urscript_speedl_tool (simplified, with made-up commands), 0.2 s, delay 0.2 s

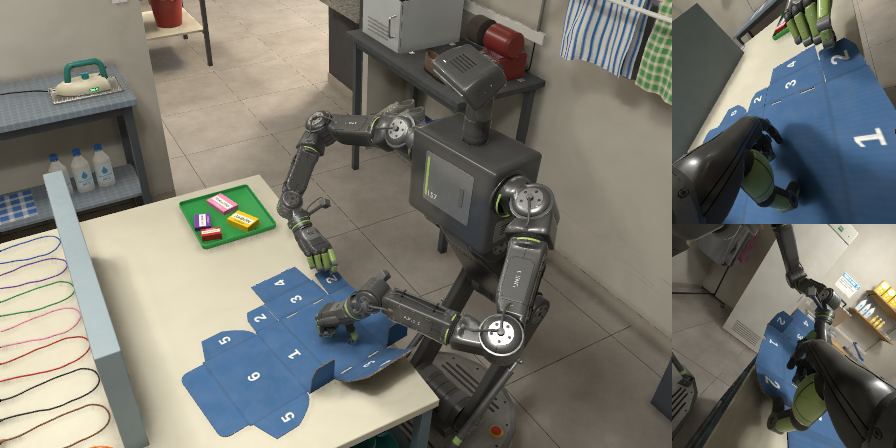R -27 1147 1313, 22 91 -34, 49 -41 -77, 29, tips 17 15 107, 16 76 107, 6 44 74, -10 40 66, -22 39 60. L -3 1170 1101, 0 100 -1, 89 0 -46, 42, tips 14 -7 117, 15 -84 118, 6 -44 74, -10 -40 66, -22 -39 60. Base. Camera 1180, 0 60 80, 100 0 0

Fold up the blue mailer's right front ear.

right: speedl(in_tool([0.008, 0.079, -0.020, -0.15, 0.01, 0.03]), a=5)
right: rq_move(191)
right: set_thumb([-0.002, 0.005, -0.004])
right: set_index([0.000, 0.000, 0.000])
right: set_middle([0.000, 0.000, 0.000])
right: set_ring([0.000, 0.000, 0.000])
right: set_little([0.000, 0.000, 0.000])
left: speedl(in_tool([0.001, 0.001, -0.001, 0.00, 0.00, 0.00]), a=5)
left: rq_move(184)
left: set_thumb([0.003, -0.006, 0.001])
left: set_index([0.000, 0.000, 0.000])
left: set_middle([0.000, 0.000, 0.000])
left: set_ring([0.000, 0.000, 0.000])
left: set_little([0.000, 0.000, 0.000])
set_base([0.000, 0.000, 0.00])
